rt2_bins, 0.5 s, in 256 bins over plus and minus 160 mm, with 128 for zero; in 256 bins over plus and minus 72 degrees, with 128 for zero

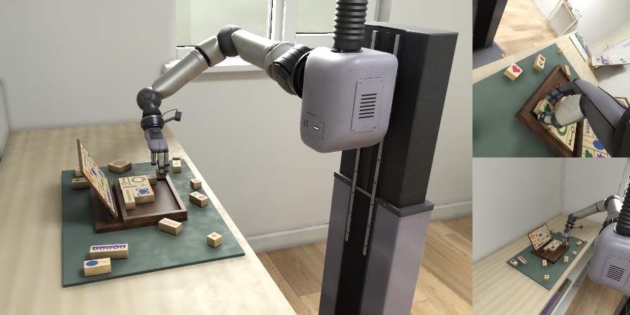R 373 -343 65, 0 0 -100, 10 99 0, 21, tips 12 22 105, 20 55 106, 5 56 106, -8 35 49. Base. Camera 702 812 580, -41 -84 -37, -90 43 3

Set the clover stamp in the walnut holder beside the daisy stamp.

0 128 127 115 128 128 128 234 128 128 128 128 128 128 128 128 128 128 128 128 128 128 128
